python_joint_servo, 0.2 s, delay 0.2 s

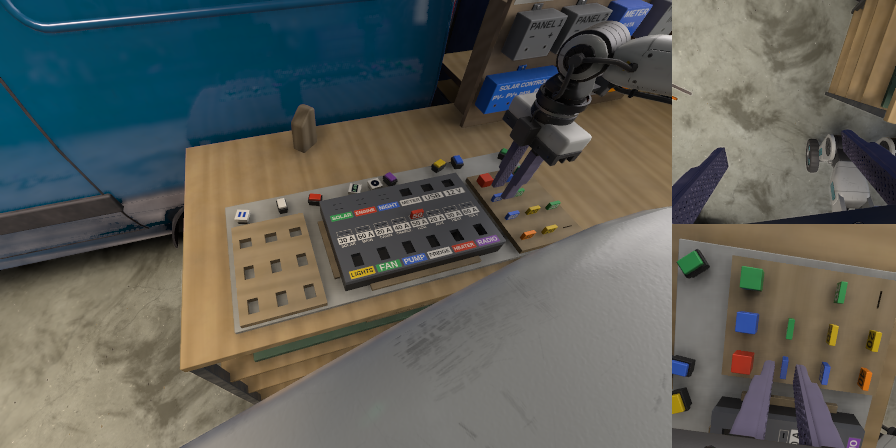R joints 80 93 -89 101 -91 81 -70, 348 -533 61, 0 0 -100, -98 21 0, 22. L joints 122 79 -94 111 -73 114 -133, 349 400 276, 0 0 -100, 20 -98 0, 128. Torso joints 286. Base. Head -28 53. Camera 135 -34 505, 53 -28 -80, -47 -88 0
right.servo_j([1.394, 1.628, -1.560, 1.760, -1.594, 1.406, -1.222])
right.gripper.move(0.022)
left.servo_j([2.136, 1.383, -1.640, 1.940, -1.278, 1.983, -2.321])
left.gripper.move(0.128)
torso.move(0.286)
base.move(0.000, 0.000, 0.000)
head.move(-0.487, 0.934)

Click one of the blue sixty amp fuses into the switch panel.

right.servo_j([1.360, 1.618, -1.585, 1.750, -1.604, 1.348, -1.220])
head.move(-0.488, 0.933)
